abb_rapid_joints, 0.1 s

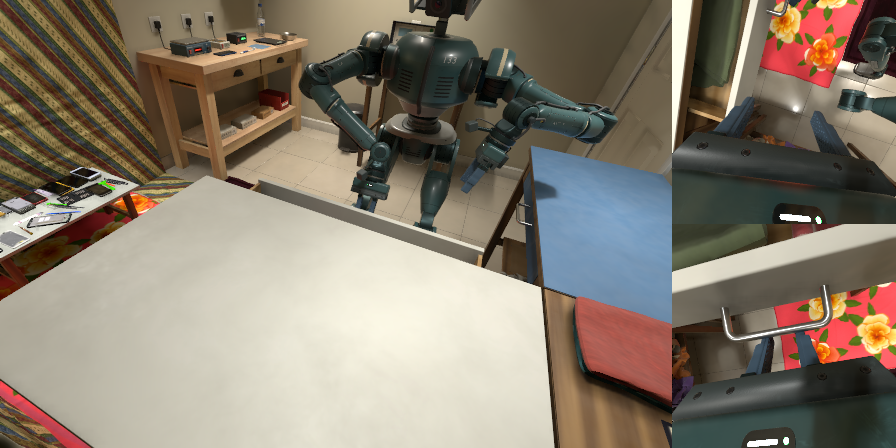R joints 87 17 -120 96 -131 60 -80, 504 -51 667, 48 0 -88, -1 -100 0, 30. L joints 72 62 -67 115 88 -79 -37, 443 211 843, 18 -31 -94, -98 -5 -17, 80. Torso joints 257. Base. Camera 1294 138 1275, -74 -26 -62, -38 92 7
T_ROB_R: MoveAbsJ [86.6,16.9,-120.1,96.4,-130.9,60.2,-79.9], vmax, fine, tool0;
T_ROB_R: g_MoveTo 30.1;
T_ROB_L: MoveAbsJ [71.5,61.9,-66.8,115.5,88.2,-79.2,-37.1], vmax, fine, tool0;
T_ROB_L: g_MoveTo 79.8;
Set_torso [256.6];
Set_base [0.0,0.0,0.0];

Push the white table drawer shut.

T_ROB_R: MoveAbsJ [86.4,16.1,-119.8,91.4,-131.0,57.6,-82.9], vmax, fine, tool0;
T_ROB_R: g_MoveTo 29.6;
T_ROB_L: MoveAbsJ [71.5,61.8,-66.9,115.3,88.2,-79.2,-37.2], vmax, fine, tool0;
Set_base [-0.3,0.0,0.0];
